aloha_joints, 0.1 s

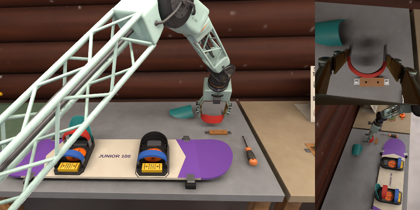R joints 38 57 76 26 28 -53, 909 -600 68, 40 -5 -91, -11 -99 1, 116. Torso joints 145. Camera -93 -367 717, 86 5 -51, 4 -100 -3
[0.666, 1.001, 1.324, 0.459, 0.496, -0.929, 0.66, 0.145]

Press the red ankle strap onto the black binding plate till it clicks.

[0.665, 0.992, 1.319, 0.445, 0.513, -0.914, 0.60, 0.145]
